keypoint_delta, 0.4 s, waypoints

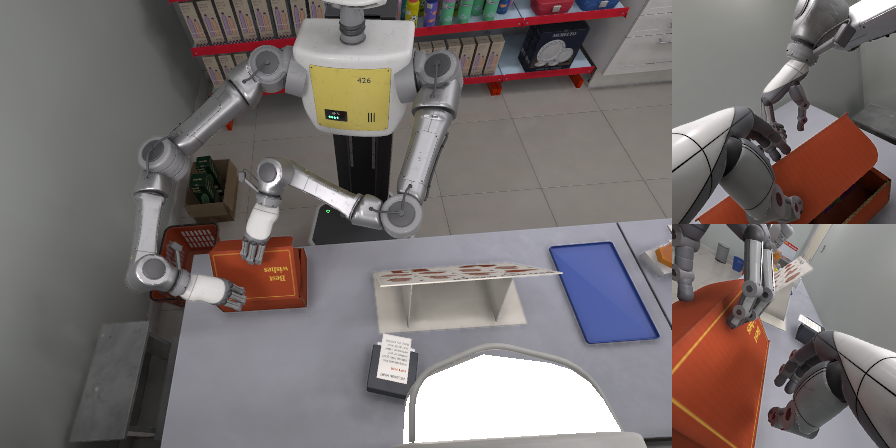R -356 945 357, 14 99 7, 97 -12 -22, 26, tips 15 30 134, 25 72 135, 6 71 135, -11 72 132. L -298 899 484, -26 96 -8, 18 13 98, 54, tips 13 -15 133, 25 -86 136, 7 -86 136, -11 -87 131. Base. Camera 1886, -6 85 52, 100 7 0

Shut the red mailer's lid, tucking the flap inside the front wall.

R522527516477500493488505502t500500500r500500500 L500504503499501490501499499t500500501i500500500m500501500r500500500 B500500500
